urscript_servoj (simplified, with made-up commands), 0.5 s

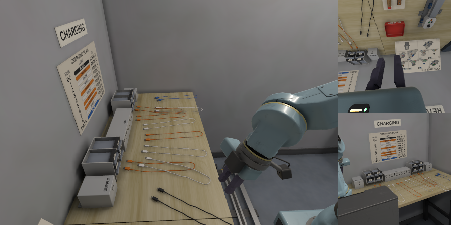R joints 56 -8 43 129 12 44 -50, 419 -26 324, 38 7 -92, -19 98 0, 23. Torso joints 528. Base. Camera 561 244 707, -2 -84 -54, -100 3 -2
servoj([0.9793, -0.1473, 0.7564, 2.2527, 0.2060, 0.7726, -0.8776])
rq_move(175)
set_torso([0.528])
set_base([0.000, 0.000, 0.0000])

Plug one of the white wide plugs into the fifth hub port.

servoj([0.9794, -0.1466, 0.7558, 2.2524, 0.2061, 0.7729, -0.8787])
set_base([0.000, -0.133, -0.0007])
